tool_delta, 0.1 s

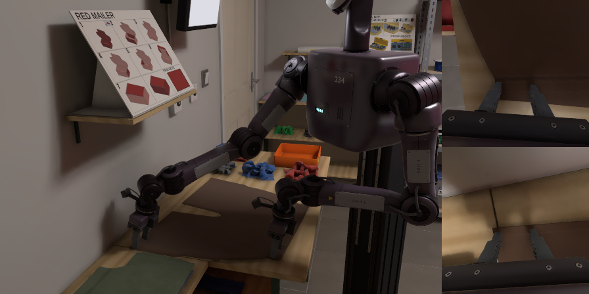R -287 716 1185, -24 96 11, 41 0 91, 48. L 158 716 1111, -13 99 6, 41 0 91, 47. Base. Camera 1512, -1 32 95, 100 2 0

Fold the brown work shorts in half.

R499503504499499500490 L500502504500500500490 B500500500
